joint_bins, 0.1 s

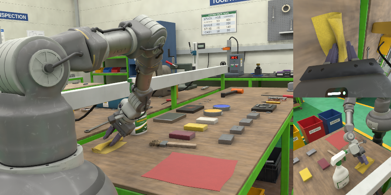R joints 8 74 37 79 12 32 -12, 566 285 879, -7 66 -75, -7 74 66, 30. Torso joints 216. Camera -303 -473 1213, 83 54 -14, 54 -84 -5

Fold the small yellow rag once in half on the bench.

128 120 125 136 131 122 136 91 128
